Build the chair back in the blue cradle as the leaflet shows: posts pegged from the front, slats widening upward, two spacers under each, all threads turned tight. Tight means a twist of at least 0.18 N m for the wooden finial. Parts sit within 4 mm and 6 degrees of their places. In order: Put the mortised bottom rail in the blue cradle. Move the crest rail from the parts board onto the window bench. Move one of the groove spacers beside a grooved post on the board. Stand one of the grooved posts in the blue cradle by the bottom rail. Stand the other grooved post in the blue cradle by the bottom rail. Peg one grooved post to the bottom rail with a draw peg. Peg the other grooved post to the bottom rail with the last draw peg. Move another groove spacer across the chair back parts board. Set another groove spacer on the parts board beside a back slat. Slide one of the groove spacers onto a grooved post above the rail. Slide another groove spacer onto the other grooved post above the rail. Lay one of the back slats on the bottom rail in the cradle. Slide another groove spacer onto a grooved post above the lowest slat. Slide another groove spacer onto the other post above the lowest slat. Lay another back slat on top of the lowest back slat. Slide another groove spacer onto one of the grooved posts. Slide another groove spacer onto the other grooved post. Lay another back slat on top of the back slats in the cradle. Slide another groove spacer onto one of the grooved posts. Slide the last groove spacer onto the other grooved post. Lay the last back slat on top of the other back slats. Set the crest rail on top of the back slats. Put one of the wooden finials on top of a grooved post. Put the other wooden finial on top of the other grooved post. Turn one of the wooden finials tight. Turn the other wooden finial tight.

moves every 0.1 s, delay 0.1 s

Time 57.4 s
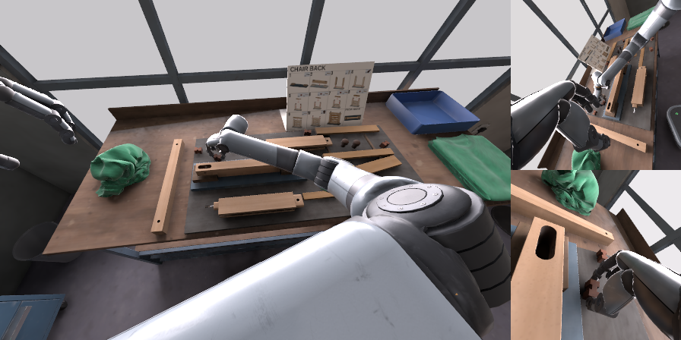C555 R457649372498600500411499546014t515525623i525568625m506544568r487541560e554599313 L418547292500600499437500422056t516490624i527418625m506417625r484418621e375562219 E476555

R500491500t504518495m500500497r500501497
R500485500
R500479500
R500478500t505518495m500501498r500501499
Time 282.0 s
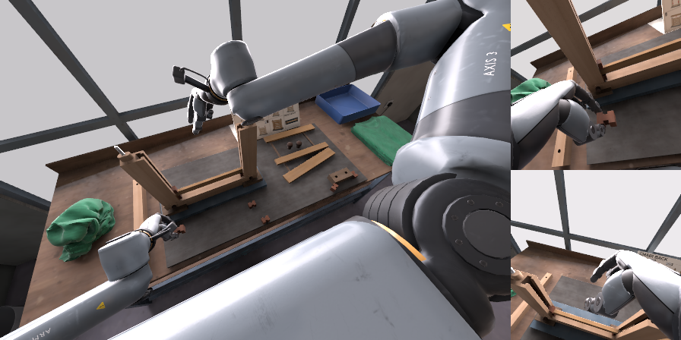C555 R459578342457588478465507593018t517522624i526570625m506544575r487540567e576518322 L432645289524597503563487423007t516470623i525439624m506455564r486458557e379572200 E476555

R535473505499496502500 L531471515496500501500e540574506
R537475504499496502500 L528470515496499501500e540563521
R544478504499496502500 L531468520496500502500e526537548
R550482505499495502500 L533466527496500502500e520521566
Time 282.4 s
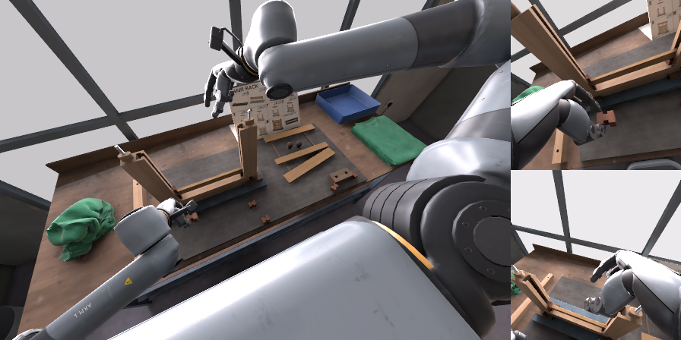C555 R475567344455586475460506591018t517522624i526570625m506544575r487540567e592516310 L445632295523597498563483424007t516470623i525439624m506455564r486458557e392597206 E476555

R553489506500494503500 L532465532496500502500e523512571
R554499504499494503500 L531466533495500501500e527506569
R554509502499495502500 L530466534495501501500e520489570
R552517501499495502500 L528467535496501501500e505465571
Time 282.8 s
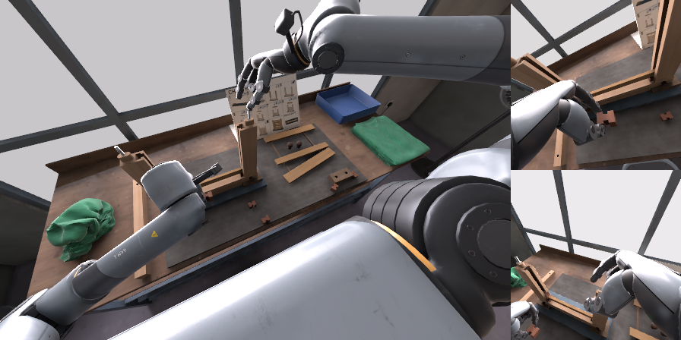C555 R497563345453583471453504588018t517522624i526570625m506544575r487540567e607522292 L459618308521597491563479425007t516470623i525439624m506455564r486458557e401603234 E476555

R548527502499496501500 L524467538496500501500e501451567
R543534502499496501500 L521468540496500501500e508450558
R539540501 L520469542496500500500e514452549
R536543500500498500500 L520470543496500500500e514447542
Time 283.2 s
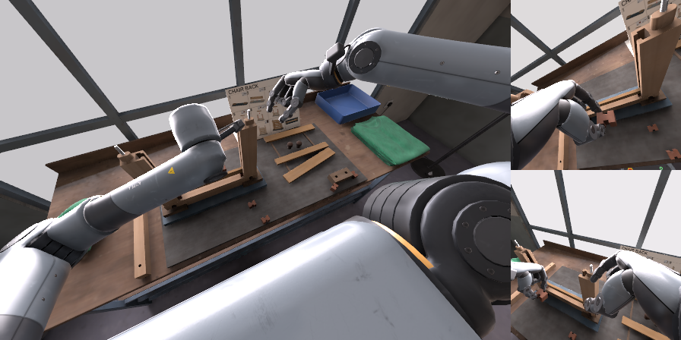C555 R517575346452582467448503585018t517522624i526570625m506544575r487540567e615530277 L470603324519597484563476426007t516470623i525439624m506455564r486458557e405586263 E476555

R533546499 L519470544497500500500e513438537
R529548499 L517471545498500501500e518436532
R526549499 L514473545497500501500e523441525
R523547499 L512474544e528450520
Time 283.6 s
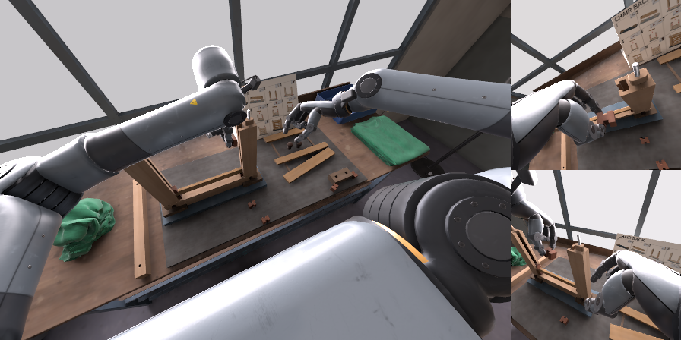C555 R530595346452581467447503584018t517522624i526570625m506544575r487540567e616532271 L478591343517596479563473428007t516470623i525439624m506455564r486458557e412561280 E476555

R517537499 L509479536499500500500e526469512
R512526500 L506486525499500500500
R506514500 L502494513
L499498504
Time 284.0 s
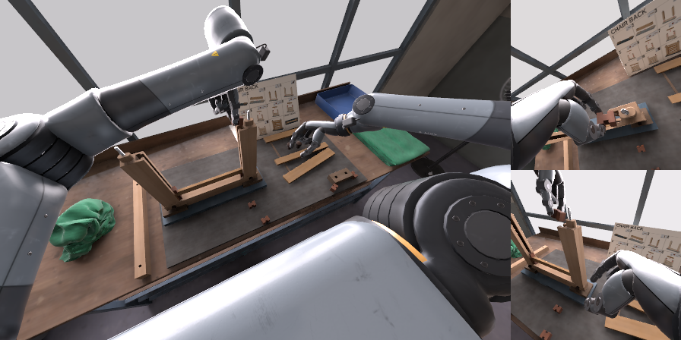C555 R537610345452581466447503584018t517522624i526570625m506544575r487540567e616533273 L482583356517595475563470429007t516470623i525439624m506455564r486458557e423546286 E476555

hold
L499500499501500499500
R500499499500500499500
R500500500
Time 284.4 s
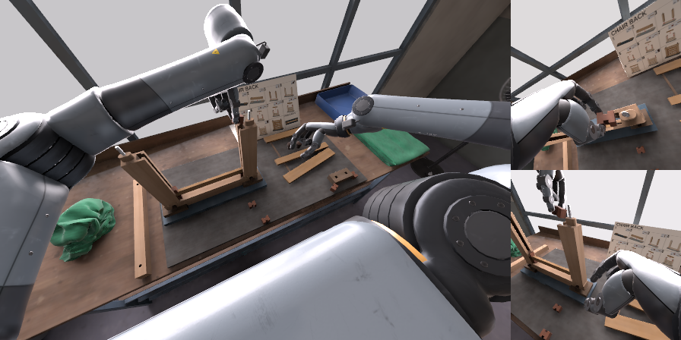C555 R537610346453582467447503585018t517522624i526570625m506544575r487540567e616533274 L482583357518595476563470428007t516470623i525439624m506455564r486458557e425546287 E476555

hold
hold
L500504499500498501500
L500508499500496502500
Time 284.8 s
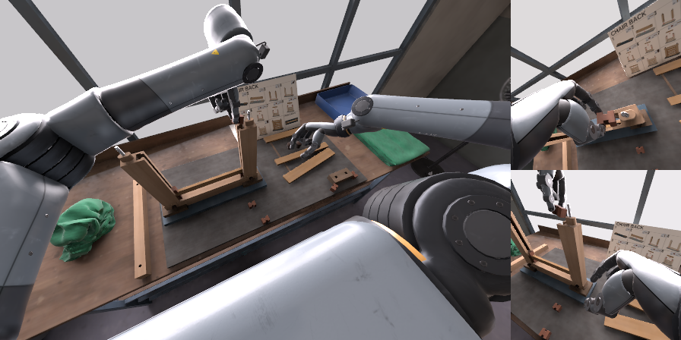C555 R537610346453582467447504584018t517522624i526570625m506544575r487540567e616532274 L482583357518596476563470428007t516470623i525439624m506455564r486458557e424546287 E476555

L500509500500497502500
L500507500
L502504502
L504502503
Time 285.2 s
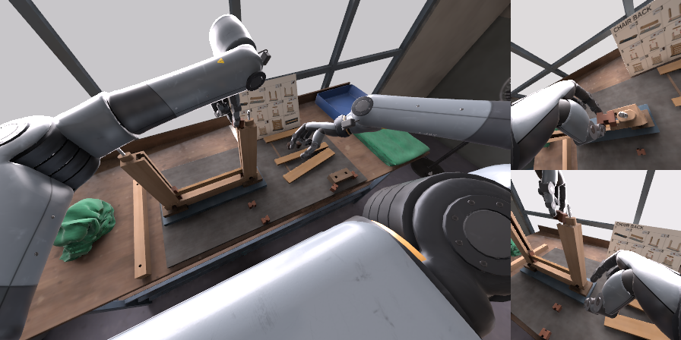C555 R537610346453582467447504584018t517522624i526570625m506544575r487540567e616532274 L482587357516596476566472431007t516470623i525439624m506455564r486458557e425547287 E476555

L502501503503500499500
L500502502507500498500
L498502500509500497500
L497502498510500497500
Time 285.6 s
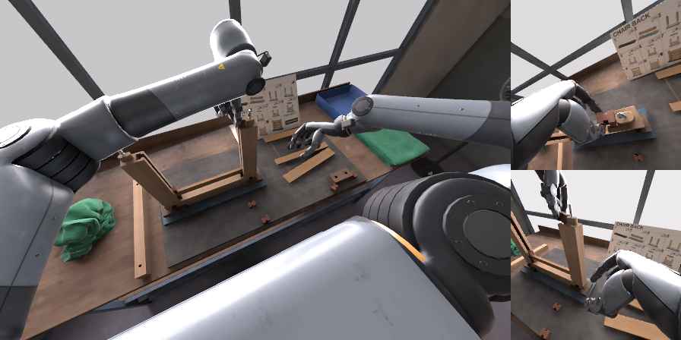C555 R537610346453582467447504584018t517522624i526570625m506544575r487540567e616532274 L483588358518597483566475429007t516470623i525439624m506455564r486458557e425548287 E476555

L498502496510500497500
L499503496510500497500
L499504496512500498500
L499505495514500498500e482508491
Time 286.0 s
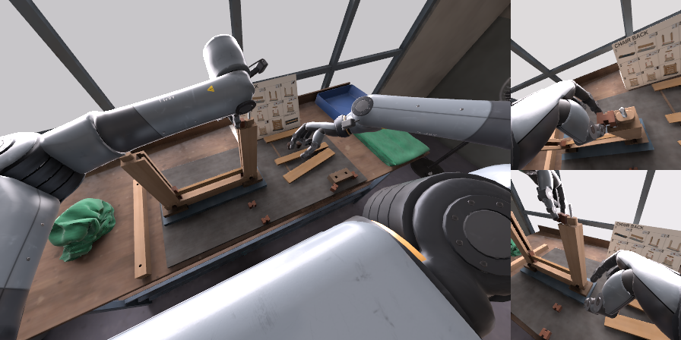C555 R537610346453582467447504584018t517522624i526570625m506544575r487540567e616532274 L482589358522598498565484426007t516470623i525439624m506455564r486458557e418552284 E476555

L499505495511500499500e485505492
L499504496
L500505498501500500500
L500507500501500499500
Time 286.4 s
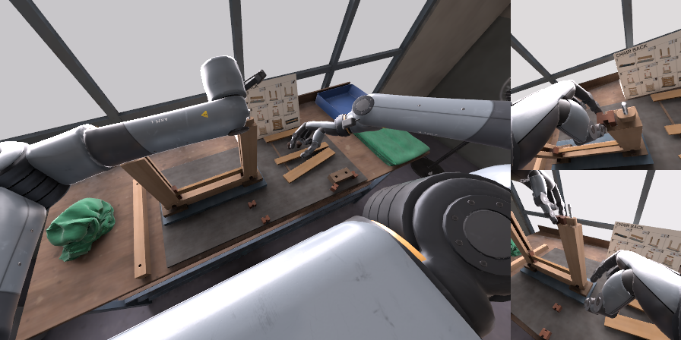C555 R537609346453582467447504584018t517522624i526570625m506544575r487540567e616533274 L482590356523597510565493424007t517470623i525439624m506455564r486458557e412553281 E476555

L500508500501500498500
L499507499501500497500
L498504499501500497500
hold
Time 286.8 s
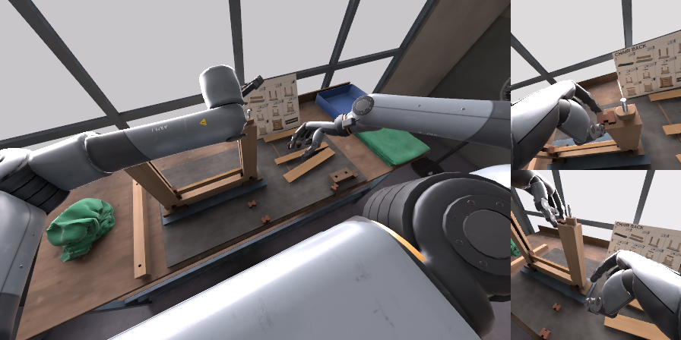C555 R537610346453582467447504584018t517522624i526570625m506544575r487540567e616533273 L482593356526596512565492424007t517470623i525439624m506455564r486458557e410556280 E476555

L500500500
hold
L500501500
L500507500
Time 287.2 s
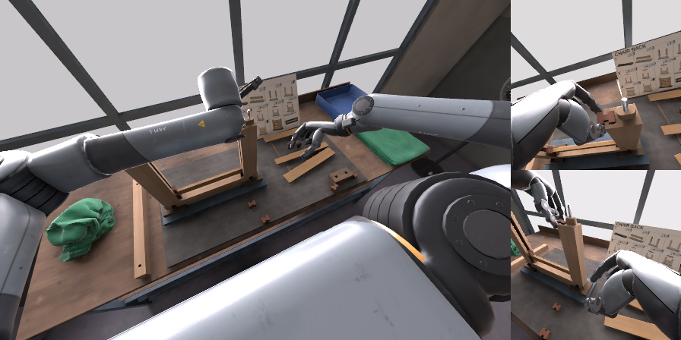C555 R537610346453582467447504584018t517522624i526570625m506544575r487540567e616533273 L482593356527596512565492424007t517470623i525439624m506455564r486458557e410556279 E476555

L500514500
L500523500
L500530500
L500534500e500512497
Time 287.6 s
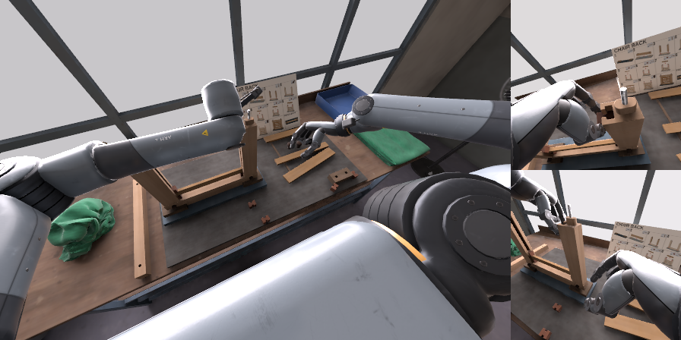C555 R537610346453582467447504584018t517522624i526570625m506544575r487540567e616533273 L482601356527596512564491424007t517470623i525439624m506455564r486458557e410559279 E476555

L500535500501500500500e500511497
L500536500
L500537499
L500536500
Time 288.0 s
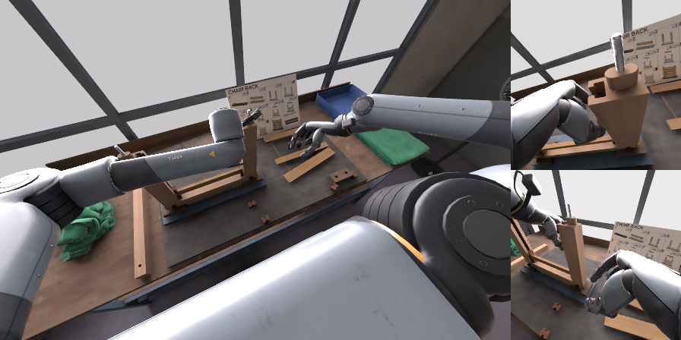C555 R537610346453582467447504584018t517522624i526570625m506544575r487540567e616533274 L482616356527596513564492424007t516470623i525439624m506455564r486458557e411565278 E476555

L499536500
L500535500e504513497
L500535500501500500500e506513498
L500533500e506514497
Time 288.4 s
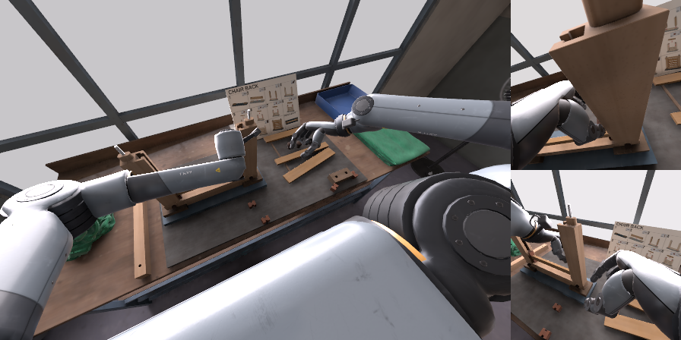C555 R537610346453582467447504584018t517522624i526570625m506544575r487540567e616533273 L482632356526596513564492424007t516470623i525439624m506455564r486458557e412572276 E476555

L500530500e506513497
L499523500e505510498
L500517500e504507499
L500510500
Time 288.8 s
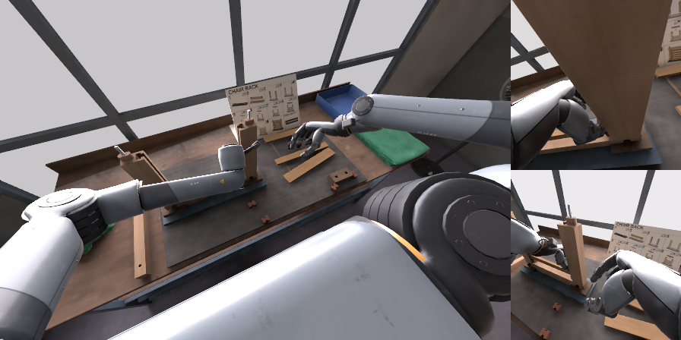C555 R537610346453582467447504584018t517522624i526570625m506544575r487540567e616532274 L482643356526596513564493424007t516470623i525439624m506455564r486458557e415577275 E476555

L499506500
L499503500
Lt504481494i498517494
hold
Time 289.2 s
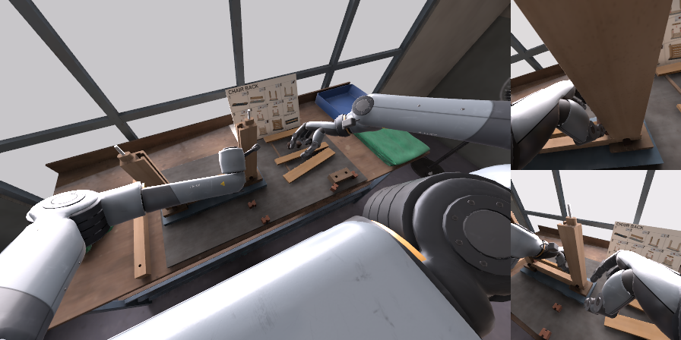C555 R537610346453582467447504584018t517522624i526570625m506544575r487540567e616533273 L482646356526596513564493424007t516470623i525439624m506455564r486458557e415579275 E476555

L500500500
hold
Rt500496500i500505501m500500504
Rt500486501i502517502m500502520
Rt500474501i502525501m500523542
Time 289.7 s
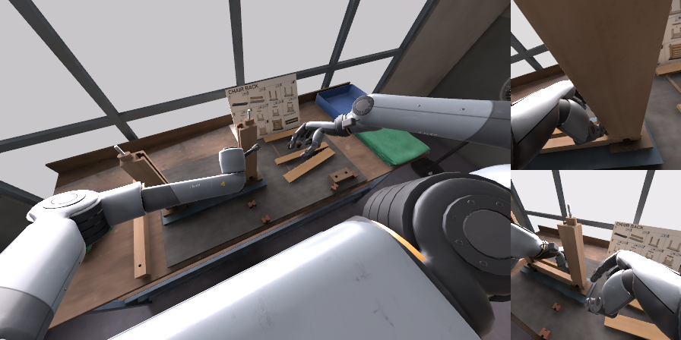C555 R537610346453582467447504584019t517522624i526571625m506543575r487540567e616533273 L482646356526596513564493424007t516470623i525439625m506455564r486458557e415579275 E476555

Rt500473499i503530497m500555544
Rt500478497m500555529
Rt500488497m500542509
Rm500519500
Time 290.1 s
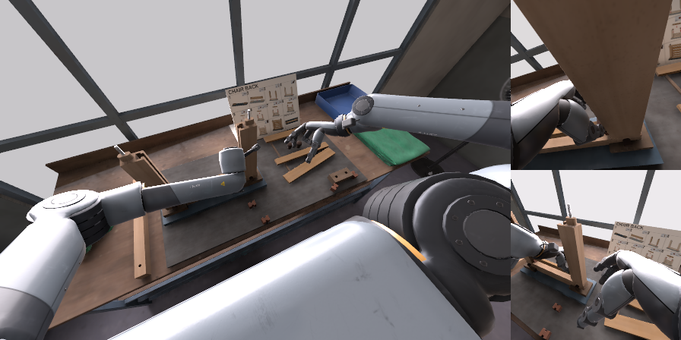C555 R537610346453582467447504584085t517493624i529603624m506588625r487540567e616533273 L482646356526596513564493424007t516470623i525439625m506455564r486458557e415579275 E476555

hold
R501501501500501500500t500502501i499493501m500498499 Lt504485496i499513495
R503505508500502498500t500508501i499487501m500490499 Lt501495499i499505499
R507510518500504496500t500511502i499485501m500489500e494489519 Lt500501500i500499500
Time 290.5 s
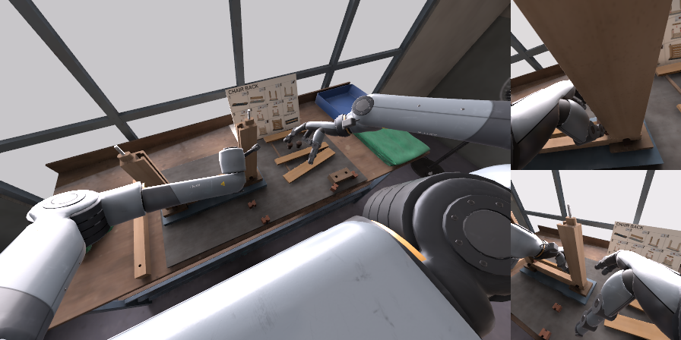C555 R537610346453582467447504585096t517488622i529604624m506606625r487540567e616532273 L482646356526596513564493424007t516470623i525439625m506455564r486458557e415579275 E476555

R511517530500506493500t500513501i499487500m500488500 Lt500501500i500499500
R513524538501507490500i499487500m500488500 Lt500502500i500498500
R514527542503507488500i499488500m500488500 Lt500502500i500498500
R515530542504506487500t500504498i499495500m500488500 L499500500t500506500i500494500m500500502r500501502
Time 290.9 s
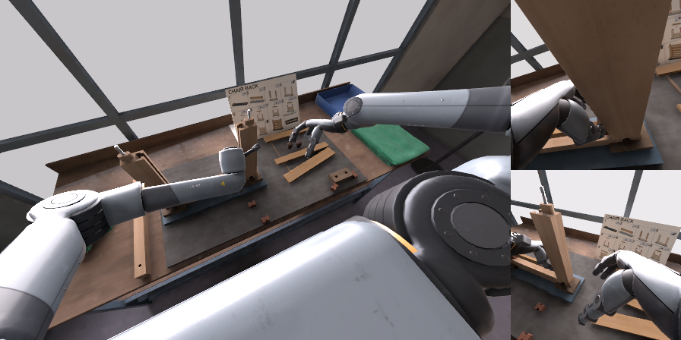C555 R541617357459586470454509589069t517502625i527586625m506591624r487540567e612528285 L482645356526596513564493424010t516472623i525436625m506455564r486458557e415579275 E476555

R515532541506505486500t500509499i500495500m500494500 L496496498t501507500i501494500m500501505r500501505
R515535540508504486500t500511500m500495500 L493492497m500500506r500501505
R514537538509502487500t500501500i500498500m500499500e484516531 L489488495t501501500m500500506r500501506
R513539535509500488500t500506500i500495500m500494499r500500498e488527526 L487485494m500500506r500501505
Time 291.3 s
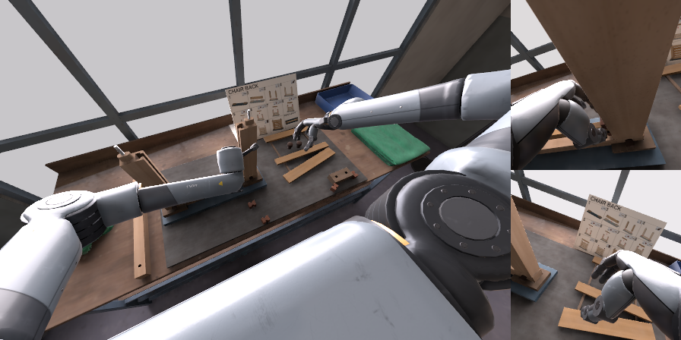C555 R548631375474594479463510592052t517510623i526578625m506580625r487540567e604529301 L480644356526596513565493424019t516479623i526430625m506456568r487459561e413578274 E476555

R512542532509499490500t500504500i500499500m500498500r500500499 L488486494r500501504
R511543530510498491500r500500501 L491490496t500499500m500501503r500500503
R511544527510498492500t500504500i500500499m500499500r500500501 L496495498
R511543525509498493500t500501500i500501500m500501500 L499498499m500500501
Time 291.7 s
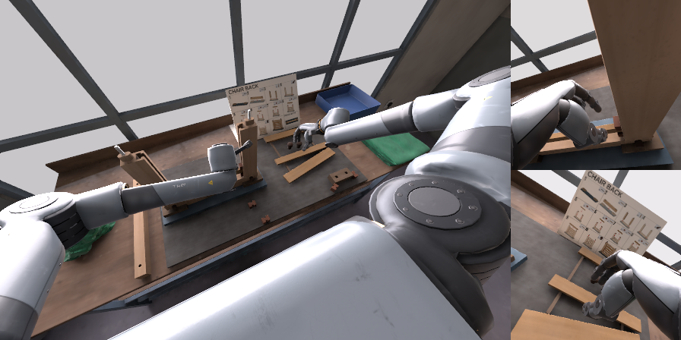C555 R552650389489599491462504593045t517515624i526576625m506577624r487540566e599543311 L475639353526595514565493424019t517478623i526430625m506456574r487460566e408575272 E476555

R509535520507498495500t500501500
R506525514506499496500m500501500
R503512507
hold
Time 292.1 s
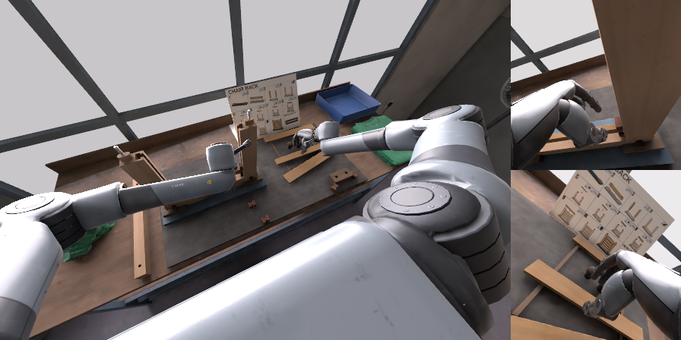C555 R556665398497600500460498592044t517517624i526577625m506577624r487540567e596561312 L475638353526596513564493424018t517478623i526430625m506456575r487459567e407575272 E476555

hold
hold
hold
hold
